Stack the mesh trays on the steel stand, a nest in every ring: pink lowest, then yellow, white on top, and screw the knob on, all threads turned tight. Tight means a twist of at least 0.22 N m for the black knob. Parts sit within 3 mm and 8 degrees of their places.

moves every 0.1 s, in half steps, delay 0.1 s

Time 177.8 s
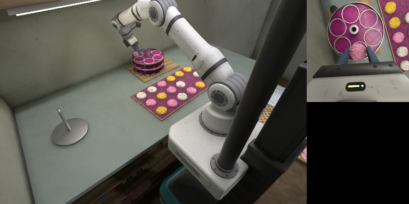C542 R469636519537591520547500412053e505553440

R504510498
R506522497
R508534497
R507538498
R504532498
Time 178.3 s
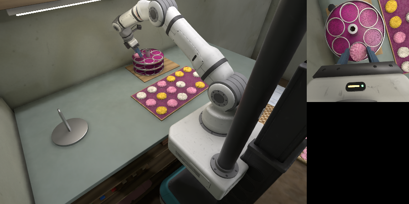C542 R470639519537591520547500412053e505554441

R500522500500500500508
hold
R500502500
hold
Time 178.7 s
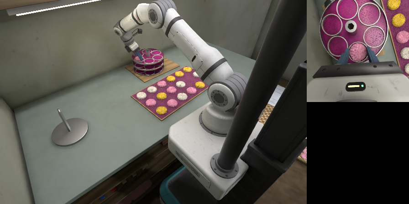C542 R470644519538591520547500412053e504555441

hold
hold
R500484500
R503468494500498500511
R507458469500492500500
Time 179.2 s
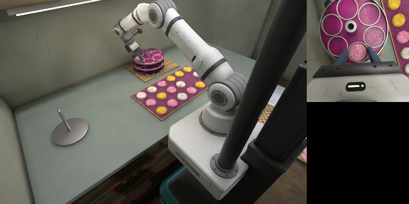C542 R470643519537591520547500412065e505554441

R513464439500486500500
R517484410500482500500
R522510396500480500500
R522526390500478500500
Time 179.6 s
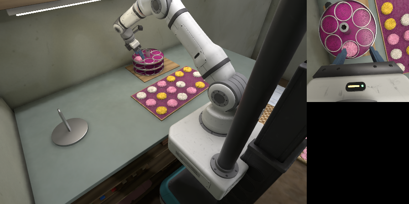C542 R473637508536591523554500416072e508542433

R523528388500476500500
R523528386499478501500
R523528386497478500500
R522528387499478499500
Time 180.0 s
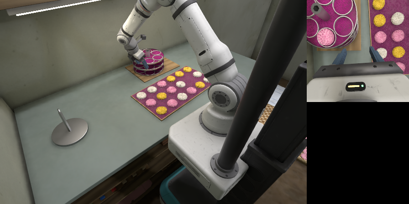C542 R478643485531591529567501426072e512529420

R522528387499478499500
R522528387500478500500
R523528388500478500500
R523528388499478499500
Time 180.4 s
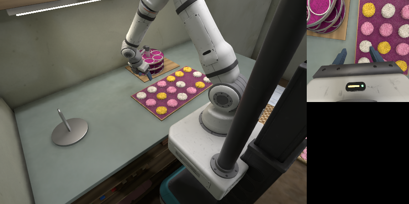C542 R482648462526591533578500437072e514522409

R522530390497478500500
R519532401499480501500
R517532418500484500500
R510530447499490499500
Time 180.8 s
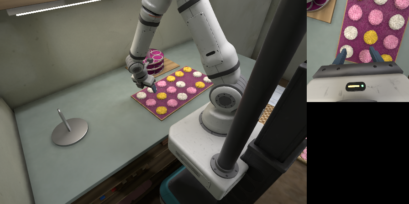C542 R487654441521591537587501450072e514519399

R504524474
R502516491499498501500
hold
R500500500500500500500
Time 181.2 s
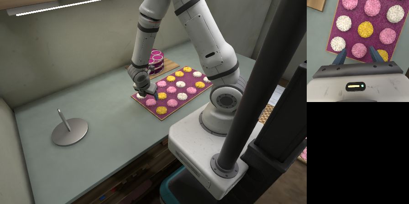C542 R489659433519591538589500455072e511520397

hold
R500500500
hold
hold
hold
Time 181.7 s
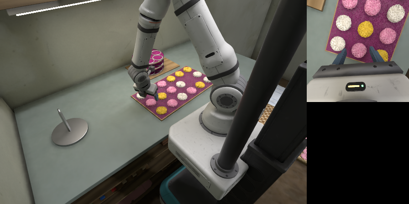C542 R489659433519591538589500455072e511520397

R501508501500500500497
R506518503
R506530503
R503536503500500500497
R501532501
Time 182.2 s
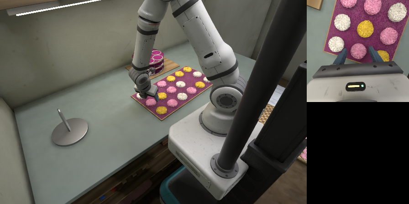C542 R489663434519591538589500455069e508522398

R501520501500500500497
R500508500
hold
hold
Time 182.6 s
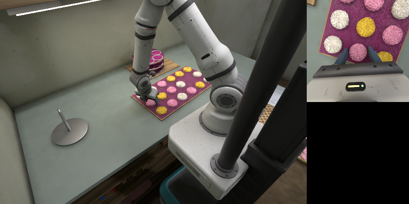C542 R490667434519591538589500455063e504525400

R501500499500500500497
hold
R500500500500500500497
hold
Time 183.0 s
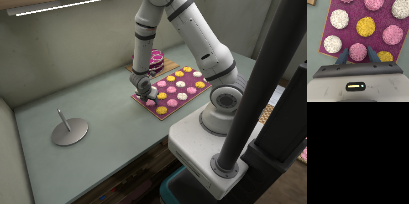C542 R490667434519591538589500455060e504525400

R500500500500500500497
hold
R500500500500500500497
hold
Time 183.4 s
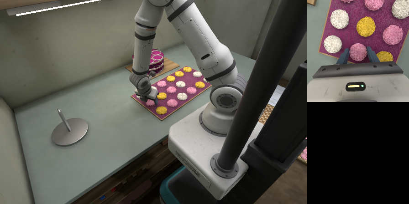C542 R490667434519591538589500455055e504525400

R500500500500500500497
hold
R500500500500500500497
R500496500
R500486500500500500497
R501470501
R500442508
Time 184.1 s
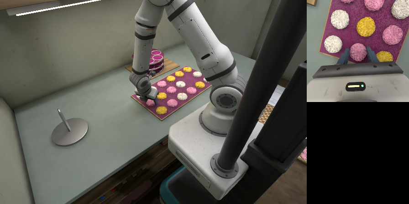C542 R490666434519591538589500455053e506523399

R501418520
R498412544
R496422570
R494444592
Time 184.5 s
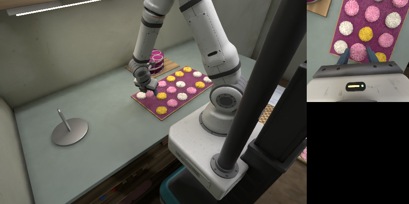C542 R489652438519591538589500455053e517516397

R494462605
R494474611
R495476612
R494476611
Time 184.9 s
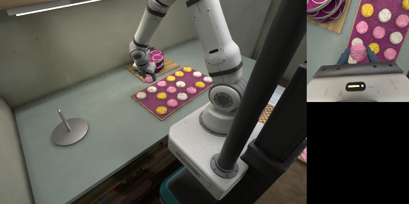C542 R488643458519591537589500455053e522516403

R494476611
R492476612
R494476611
R494476611
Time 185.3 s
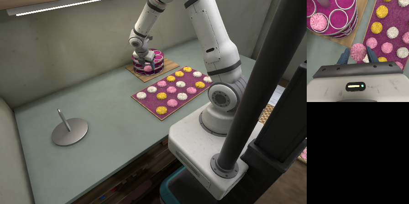C542 R486639481519591537589500455053e522520413

R494476611
R494476611
R494476611
R495476609
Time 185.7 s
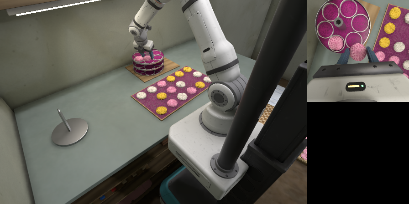C542 R484633506519591537589500455053e521528426

R494476611
R494476611
R492480609
R494490608
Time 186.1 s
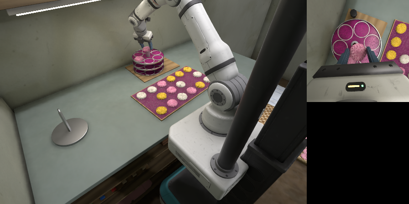C542 R483629526519591537589500455053e520535435

R493506602
R495534577
R496554545
R498548517
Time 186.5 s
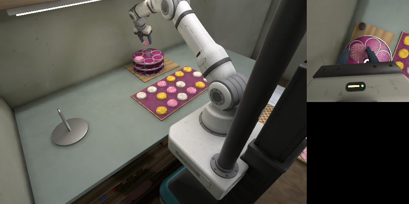C542 R482631546519591537589500455053e517551448

R499530504
R500514500
hold
hold
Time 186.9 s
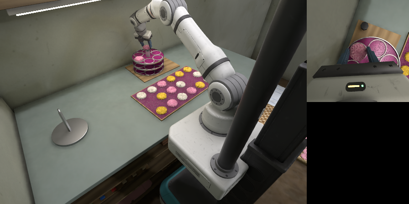C542 R482638548519591537589500455053e516556450

hold
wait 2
R500508500
R499514499
R500522497
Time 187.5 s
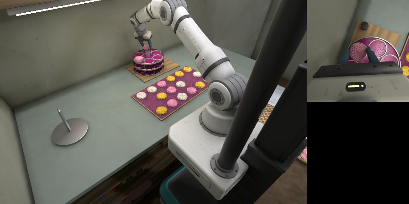C542 R482639548519591537589500455053e516556450

R500522497
R501520499
R500514500500500500508
hold
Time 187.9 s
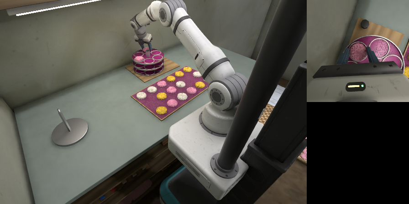C542 R481643548519591537589500455053e515558451

R500502500
hold
hold
hold
R501484499
